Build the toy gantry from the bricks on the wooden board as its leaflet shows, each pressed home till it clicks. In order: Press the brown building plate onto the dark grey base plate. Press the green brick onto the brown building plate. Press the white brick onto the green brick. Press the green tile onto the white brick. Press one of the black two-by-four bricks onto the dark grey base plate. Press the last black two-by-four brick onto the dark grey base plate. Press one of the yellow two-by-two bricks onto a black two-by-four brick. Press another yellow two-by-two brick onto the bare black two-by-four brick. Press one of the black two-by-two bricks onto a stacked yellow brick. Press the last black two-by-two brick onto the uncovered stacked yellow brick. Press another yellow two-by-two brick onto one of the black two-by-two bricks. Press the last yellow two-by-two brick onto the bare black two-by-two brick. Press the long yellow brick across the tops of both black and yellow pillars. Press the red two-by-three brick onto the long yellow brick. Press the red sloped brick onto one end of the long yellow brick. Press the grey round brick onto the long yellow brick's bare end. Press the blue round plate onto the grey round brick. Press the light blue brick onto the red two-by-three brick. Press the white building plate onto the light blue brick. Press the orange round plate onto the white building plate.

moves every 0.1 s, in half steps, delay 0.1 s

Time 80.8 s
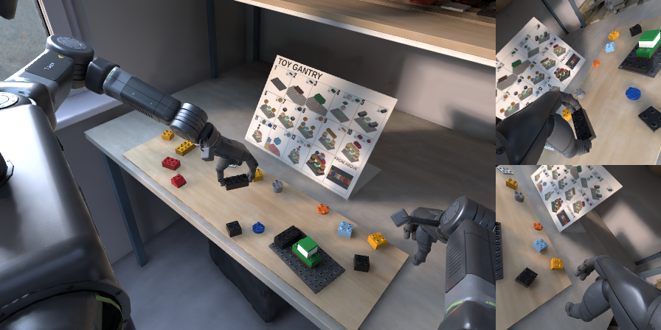C539 R592655370500600501519499598053t515513625i524581626m506581625r490540567l479539560e551594279 L497659425501600501406501466058t515489624i524416625m506416625r490459557l478458551e404582442

L570480407500486500500
L570482407500486500500
L570482407500488500500
L569482410500488500500e617512471
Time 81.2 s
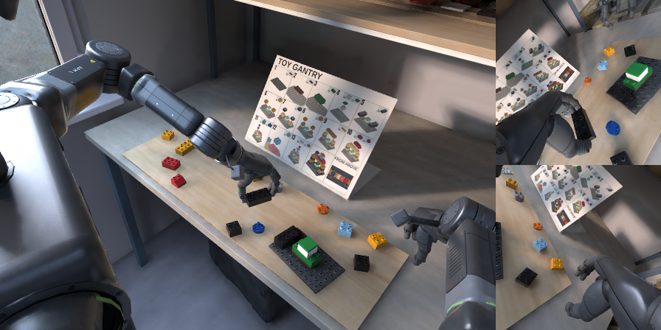C539 R592655370500600501519499598053t515513624i524581626m506581625r490540567l479539560e552594279 L510656409501600501409501458058t515489624i524416625m506416625r490458556l478458551e420584441

L569482410500488500500e620506462
L569480410502486499500e618506454
L568482408502486499500e614508445
L570482407501488497500
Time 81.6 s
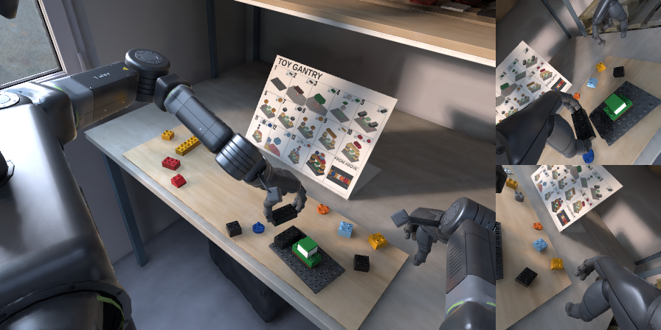C539 R592656370500600501519499598053t515513625i524581626m506581625r490540567l479539560e551594279 L524652391501600501413501450058t515489624i524416625m506416625r490458556l478458551e444586434

L571488409499488498500
L568504412500488500500e592520421
L564522415500490500500e583524415
L554544427500492500500e564530422
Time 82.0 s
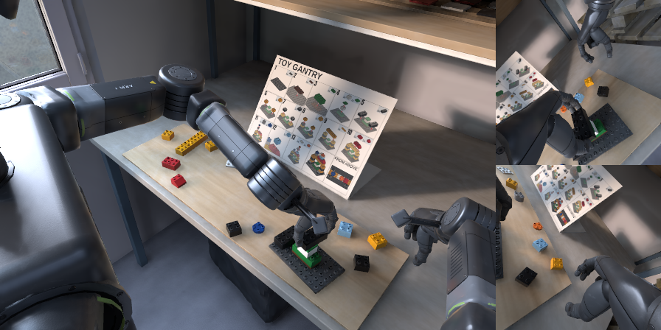C539 R592655370500600501519499598053t515513624i524581626m506581625r490540567l479539560e551594279 L539652373501600501418502443058t515489624i524416625m506416625r490458556l478458551e464589420

L535562453499492498500e539540441
L516562478
L504550494
L500528500
